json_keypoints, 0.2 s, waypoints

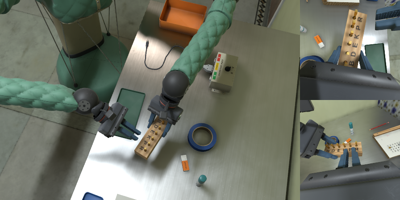R 885 -157 173, 72 47 -51, 56 -83 1, 11. L 890 -69 122, 22 -44 -87, -90 -44 0, 52. Camera 1224 -324 1194, -37 25 -89, 52 85 1
{"right": {"points": [799.2, -213.8, 234.8, 876.3, -143.8, 173.1, 893.8, -169.9, 173.3]}, "left": {"points": [864.5, -15.8, 226.1, 858.2, -84.3, 121.5, 922.8, -53.1, 121.7]}}

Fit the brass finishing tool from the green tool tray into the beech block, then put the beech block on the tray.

{"right": {"points": [769.0, -234.9, 252.6, 845.6, -164.5, 190.8, 863.1, -190.6, 190.7]}, "left": {"points": [857.9, -15.0, 225.0, 857.7, -81.9, 121.2, 910.0, -56.6, 121.1]}}
